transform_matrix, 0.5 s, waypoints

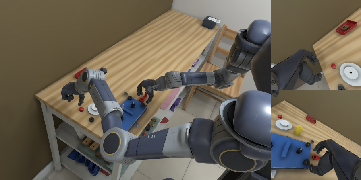R 411 -208 84, 4 -1 -100, 89 -45 4, 48, tips 15 15 124, 24 78 125, 6 78 126, -9 39 65, -21 39 60. L 663 21 106, 0 0 -100, -100 9 0, 39, tips 15 -20 124, 24 -73 125, 6 -74 125, -10 -40 66, -22 -39 59. Base. Camera 212 556 820, 24 -71 -66, -89 -43 15
right matrix: 0.453 0.890 0.043 0.411 0.891 -0.454 -0.007 -0.208 0.013 0.042 -0.999 0.084; gripper: 0.048; thumb: 0.015 0.015 0.124; index: 0.024 0.078 0.125; middle: 0.006 0.078 0.126; ring: -0.009 0.039 0.065; little: -0.021 0.039 0.060
left matrix: -0.092 -0.996 0.000 0.663 -0.996 0.092 0.000 0.021 0.000 0.000 -1.000 0.106; gripper: 0.039; thumb: 0.015 -0.020 0.124; index: 0.024 -0.073 0.125; middle: 0.006 -0.074 0.125; ring: -0.010 -0.040 0.066; little: -0.022 -0.039 0.059
base: 0.000 0.000 0.000

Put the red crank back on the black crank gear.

right matrix: 0.025 1.000 0.001 0.433 1.000 -0.025 -0.001 -0.255 -0.001 0.001 -1.000 0.073; gripper: 0.047; ring: -0.010 0.040 0.066
left matrix: -0.092 -0.996 0.001 0.663 -0.996 0.092 0.000 0.021 -0.001 -0.001 -1.000 0.106; gripper: 0.038; middle: 0.006 -0.074 0.126; ring: -0.010 -0.040 0.065; little: -0.021 -0.039 0.059
